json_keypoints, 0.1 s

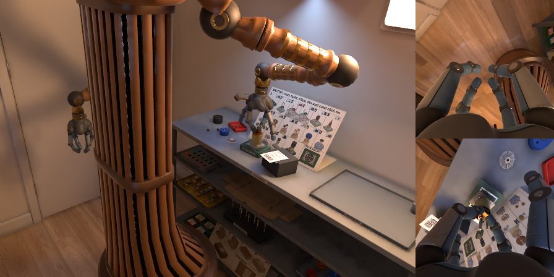R 494 -114 924, 0 0 -100, 99 -10 0, 11, tips 0 -15 178, 116 0 177, 0 16 178, -115 0 177. L -115 559 702, 0 0 -100, 99 17 0, 30, tips 0 25 179, 24 0 179, 0 -25 179, -25 0 179. Base. Camera -652 -1023 1589, 60 66 -45, 76 -65 5
{"right": {"points": [494.0, -113.5, 1043.9, 478.6, -112.0, 923.9, 509.3, -115.2, 923.9], "thumb": [0.0, -15.0, 178.1], "index": [115.7, 0.4, 177.3], "middle": [-0.1, 15.5, 178.1], "ring": [-115.5, 0.2, 176.9]}, "left": {"points": [-114.6, 558.7, 821.5, -90.0, 563.1, 701.5, -139.5, 554.4, 701.6], "thumb": [0.0, 25.0, 178.6], "index": [24.5, 0.0, 178.9], "middle": [0.0, -24.8, 179.0], "ring": [-24.8, 0.0, 179.0]}, "base": [0.0, 0.0, 0.000]}

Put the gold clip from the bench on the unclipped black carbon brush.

{"right": {"points": [493.7, -114.4, 1044.8, 479.0, -112.9, 924.8, 508.4, -115.9, 924.8], "thumb": [0.0, -16.0, 178.1], "index": [116.4, 0.4, 176.7], "middle": [-0.1, 16.5, 178.1], "ring": [-115.1, 0.2, 177.1]}, "left": {"points": [-114.7, 558.7, 821.7, -90.1, 563.0, 701.6, -139.6, 554.3, 701.7], "thumb": [0.0, 24.5, 179.4], "index": [24.5, 0.0, 179.2], "middle": [0.0, -24.5, 179.2], "ring": [-24.4, 0.0, 179.2]}, "base": [0.0, 0.1, 0.000]}
